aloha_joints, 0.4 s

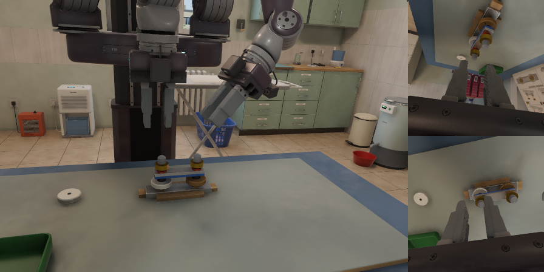R joints -24 33 27 86 0 34 24, 443 -16 152, -1 0 -100, 0 100 0, 27. L joints 7 9 75 64 63 48 -136, 449 90 158, 14 -65 -75, 98 21 1, 27. Torso joints 837. Base. Camera 952 -72 308, -90 26 -34, 26 96 6
[0.127, 0.159, 1.307, 1.123, 1.094, 0.837, -2.375, 0.29, -0.426, 0.576, 0.471, 1.510, -0.001, 0.590, 0.426, 0.29, 0.837, 0.000, 0.000, 0.000]

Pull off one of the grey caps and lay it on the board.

[0.093, 0.329, 1.304, 0.993, 1.141, 0.810, -2.411, 0.39, -0.412, 0.732, 0.453, 1.377, -0.001, 0.586, 0.412, 0.29, 0.837, 0.000, 0.000, 0.000]
